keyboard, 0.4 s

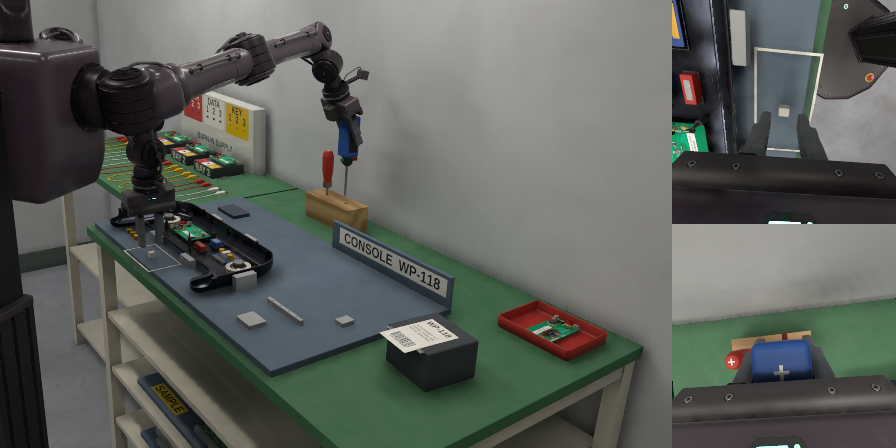R 61 418 1813, 34 91 24, 58 0 -82, 42. L -400 604 1503, 0 100 0, -80 0 -60, 30. Base. Camera 664, 1 34 94, 100 -4 0

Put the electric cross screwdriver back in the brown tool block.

R> d1 f3 s1 x10 L> d1 f4 s1
